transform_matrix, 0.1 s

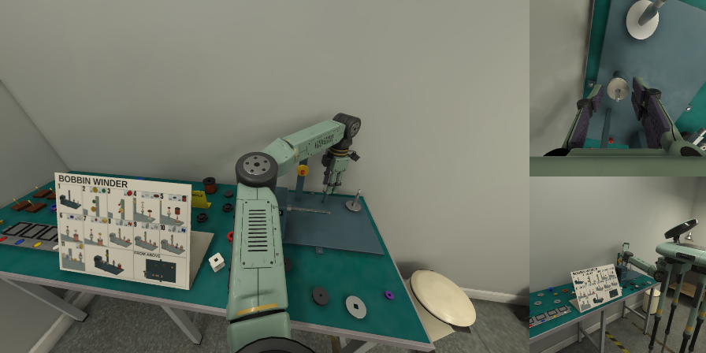R 834 -167 109, 0 0 -100, -97 -26 -1, 47. Base. Camera 243 12 554, 80 11 -58, 14 -99 0
matrix: 0.262 -0.965 0.005 0.834 -0.965 -0.262 0.003 -0.167 -0.001 -0.005 -1.000 0.109; gripper: 0.047
base: 0.000 0.000 0.000

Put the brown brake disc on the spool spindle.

matrix: 0.261 -0.965 0.004 0.834 -0.965 -0.261 0.002 -0.167 -0.001 -0.005 -1.000 0.114
